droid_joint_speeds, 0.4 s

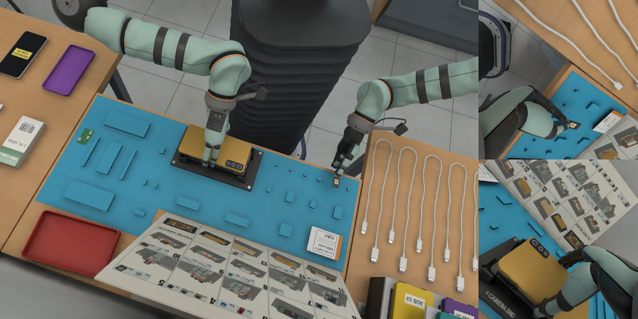R joints 30 57 -63 129 44 -109 133, 363 -226 66, 1 0 -100, 92 -38 1, 70, tips 13 -1 105, 17 81 106, 3 82 105. L joints 69 38 -117 108 -1 -60 -43, 431 65 40, 86 -51 -6, 9 4 99, 0, tips 14 -35 104, 14 -44 105, 5 -38 52. Torso joints 306. Base. Camera 647 -244 724, -36 10 -93, 7 99 8

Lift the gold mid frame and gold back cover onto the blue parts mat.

[-0.22, 0.67, -0.04, 0.20, -0.34, 0.68, -0.12, 0.32, 0.000, -0.008, 0.003, 0.002, 0.005, 0.000, -0.001, 0.003, 0.002, 0.00, 0.00, 0.00, 0.00, 0.00, 0.00, 0.00, 1.00, 0.000, 0.000, 0.000, 0.000, 0.000, 0.000, 0.000, 0.000, 0.000, -0.001, 0.000, 0.000, 0.000]
